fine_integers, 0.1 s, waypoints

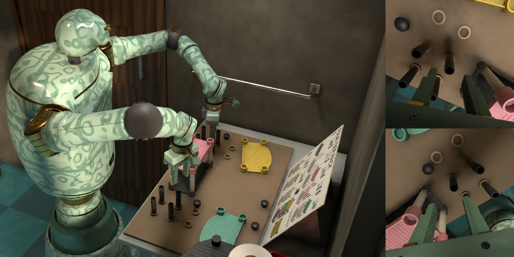R 410 -79 153, -5 3 -100, -64 -76 1, 40. L 500 224 117, 1 0 -100, -2 -100 0, 40. Base. Camera 552 -1130 1114, -8 81 -59, 99 11 2
40983,-7931,15270,-29405,10751,817,4030,49974,22442,11670,31407,-367,185,3966,0,0,0

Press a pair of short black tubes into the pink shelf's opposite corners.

40438,-9258,12222,-30303,8742,156,4030,50029,22448,11112,31404,-389,203,3966,-1,4,0
